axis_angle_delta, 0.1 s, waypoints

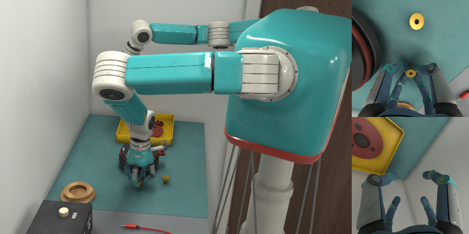R 647 -120 212, 40 11 -91, 89 18 42, 70, tips 0 -41 123, 42 0 123, 0 42 123, -41 0 123. L 380 152 26, -1 -1 -100, -99 -17 1, 17, tips 0 15 122, 14 0 122, 0 -15 123, -17 0 122. Base. Camera -169 1128 801, 37 -82 -44, -90 -44 7

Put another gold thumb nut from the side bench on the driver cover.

right position: 0.0 0.0 0.0; rotation: -0.87 0.47 -0.18 0.3; gripper: 7.1; thumb: 0.0 0.0 0.0; index: 0.0 0.0 -0.1; middle: 0.0 0.0 0.0; ring: 0.0 0.0 0.0
left position: 0.0 0.1 1.5; rotation: 0.00 0.00 1.00 9.8; gripper: 0.2; thumb: 0.0 -0.6 -0.3; index: -0.7 0.0 -0.3; middle: 0.0 1.1 -0.5; ring: 0.7 0.0 -0.3
base: 0.0 0.0 -0.1
